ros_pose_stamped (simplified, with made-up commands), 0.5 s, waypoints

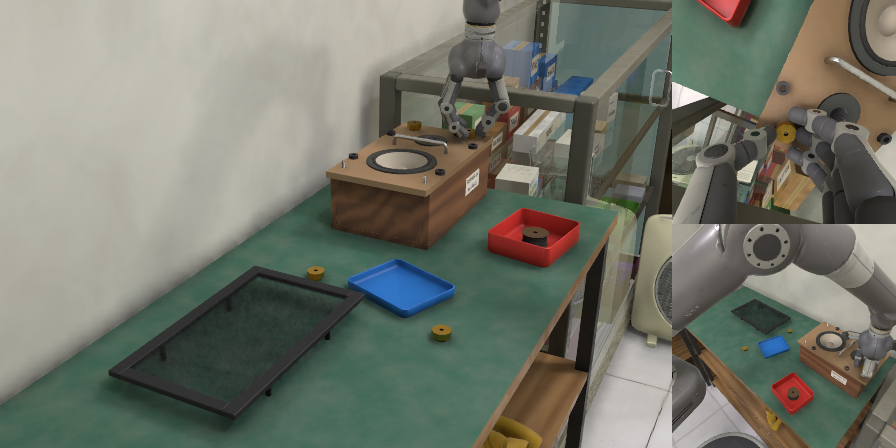R 521 -458 149, 3 1 -100, 99 14 3, 25, tips 0 -22 176, 30 14 176, 0 26 179, -30 16 177. Base. Camera 378 1218 683, 22 -88 -41, -97 -24 -1
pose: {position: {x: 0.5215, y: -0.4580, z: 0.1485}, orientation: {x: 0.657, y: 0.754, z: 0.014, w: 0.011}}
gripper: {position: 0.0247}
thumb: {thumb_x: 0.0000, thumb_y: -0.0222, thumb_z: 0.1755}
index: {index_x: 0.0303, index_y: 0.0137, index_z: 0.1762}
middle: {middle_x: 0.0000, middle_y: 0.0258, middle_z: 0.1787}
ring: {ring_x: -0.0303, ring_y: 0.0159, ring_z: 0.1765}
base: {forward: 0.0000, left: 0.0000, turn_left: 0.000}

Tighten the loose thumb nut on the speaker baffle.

pose: {position: {x: 0.5236, y: -0.4560, z: 0.1482}, orientation: {x: 0.945, y: 0.326, z: 0.008, w: 0.015}}
gripper: {position: 0.0096}
thumb: {thumb_x: 0.0000, thumb_y: -0.0133, thumb_z: 0.1726}
index: {index_x: 0.0303, index_y: 0.0139, index_z: 0.1764}
middle: {middle_x: 0.0000, middle_y: 0.0165, middle_z: 0.1762}
ring: {ring_x: -0.0303, ring_y: 0.0158, ring_z: 0.1764}
base: {forward: 0.0001, left: 0.0000, turn_left: 0.000}
